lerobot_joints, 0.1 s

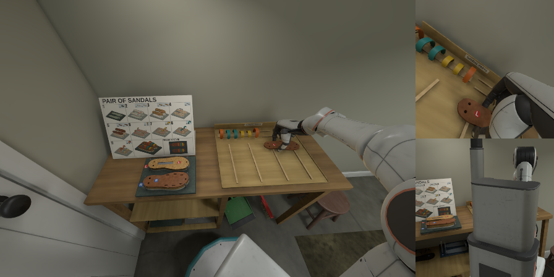R joints -19 14 103 20 37 -55, 621 278 831, 0 0 -100, 71 70 0, 29, tips 22 31 177, 22 101 178, 9 61 104, -14 57 93, -30 56 84. Torso joints 321. Base. Head 43 46. Camera 0 212 1389, 51 47 -72, 68 -73 0
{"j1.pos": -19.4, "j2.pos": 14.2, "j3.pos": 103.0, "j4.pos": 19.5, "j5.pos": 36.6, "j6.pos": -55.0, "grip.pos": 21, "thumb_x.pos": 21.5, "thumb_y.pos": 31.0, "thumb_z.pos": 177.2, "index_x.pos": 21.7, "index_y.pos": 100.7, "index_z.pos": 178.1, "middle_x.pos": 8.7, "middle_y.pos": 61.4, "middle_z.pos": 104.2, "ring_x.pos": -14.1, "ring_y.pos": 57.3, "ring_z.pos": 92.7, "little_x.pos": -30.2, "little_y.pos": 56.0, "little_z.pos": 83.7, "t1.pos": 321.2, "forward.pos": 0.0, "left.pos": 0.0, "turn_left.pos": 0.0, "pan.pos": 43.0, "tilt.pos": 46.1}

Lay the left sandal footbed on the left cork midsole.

{"j1.pos": -19.4, "j2.pos": 14.2, "j3.pos": 103.1, "j4.pos": 19.8, "j5.pos": 36.4, "j6.pos": -55.3, "grip.pos": 9, "thumb_x.pos": 23.5, "thumb_y.pos": 57.0, "thumb_z.pos": 170.4, "index_x.pos": 24.6, "index_y.pos": 77.2, "index_z.pos": 171.6, "middle_x.pos": 8.7, "middle_y.pos": 61.4, "middle_z.pos": 99.1, "ring_x.pos": -14.1, "ring_y.pos": 57.2, "ring_z.pos": 88.6, "little_x.pos": -29.6, "little_y.pos": 56.0, "little_z.pos": 80.5, "t1.pos": 321.3, "forward.pos": 0.0, "left.pos": 0.0, "turn_left.pos": 0.0, "pan.pos": 42.9, "tilt.pos": 46.1}
